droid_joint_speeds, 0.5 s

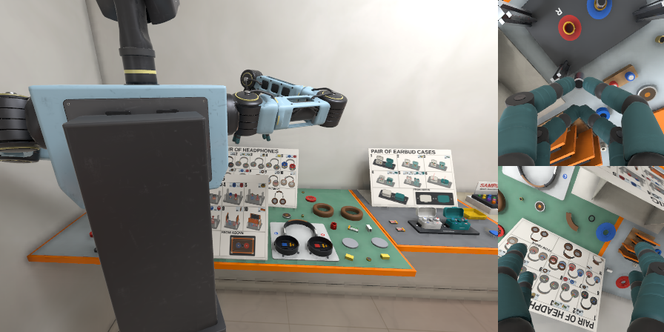R joints 109 94 -90 129 -79 105 127, 332 -361 380, 0 0 -100, 0 100 0, 112, tips 19 -66 131, 19 66 131, -19 66 131, -19 -66 131. L joints 70 31 -99 101 -111 75 106, 404 75 113, -1 -1 -100, 86 52 -2, 7, tips 19 9 130, 19 -14 130, -19 -7 131, -19 4 131. Torso joints 846. Base. Camera -500 -29 590, 88 -34 -35, -36 -93 0

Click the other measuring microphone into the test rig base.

[0.00, 0.00, 0.00, -0.01, 0.00, 0.00, -0.01, 0.00, 0.000, 0.000, 0.000, 0.000, 0.000, 0.000, 0.000, 0.000, 0.000, 0.000, 0.000, 0.000, -0.19, 0.09, -0.13, -0.03, -0.21, -0.21, 0.06, 1.00, 0.000, 0.000, 0.000, 0.000, 0.000, 0.000, 0.000, 0.000, 0.000, 0.000, 0.000, 0.000, 0.000, 0.000, 0.000, 0.000]
